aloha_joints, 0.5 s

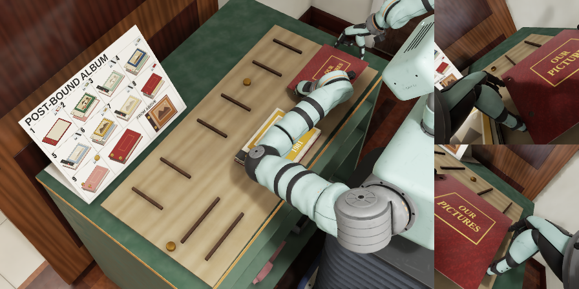R joints 61 109 -86 122 68 -18 59, 416 -397 57, 0 24 -97, 100 0 0, 56, tips 12 -8 103, 13 85 105, 6 36 62. L joints 76 6 -72 97 63 -111 139, 416 -168 57, 0 -24 -97, -100 0 0, 57, tips 12 8 103, 13 -86 105, 5 -36 62. Torso joints 223. Base. Camera -5 711 1226, 38 -42 -82, -80 -60 -6
[1.332, 0.112, -1.249, 1.686, 1.095, -1.937, 2.422, 0.71, 0.012, 0.008, 0.103, 0.013, -0.086, 0.105, 0.005, -0.036, 0.062, 1.064, 1.907, -1.500, 2.128, 1.188, -0.308, 1.037, 0.70, 0.012, -0.008, 0.103, 0.013, 0.085, 0.105, 0.006, 0.036, 0.062, 0.223, 0.000, 0.000, 0.000]

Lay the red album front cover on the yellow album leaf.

[1.286, 0.297, -1.238, 1.908, 1.151, -1.987, 2.455, 0.70, 0.018, 0.008, 0.104, 0.015, -0.087, 0.105, 0.005, -0.036, 0.062, 1.072, 1.829, -1.425, 2.276, 0.916, -0.530, 1.490, 0.64, 0.020, -0.004, 0.104, 0.016, 0.087, 0.104, 0.006, 0.036, 0.062, 0.224, 0.000, 0.000, 0.000]
